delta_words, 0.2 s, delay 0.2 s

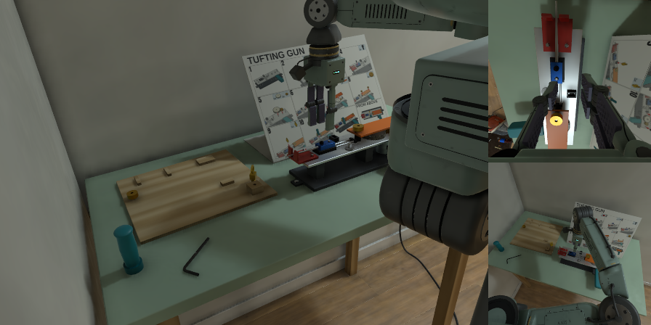R 161 319 806, 0 100 0, -46 0 89, 37. Base. Camera 457, -4 46 89, 100 9 0

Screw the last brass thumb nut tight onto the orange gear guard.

R left 106 down 1 near 17 ccw 20 B500500500
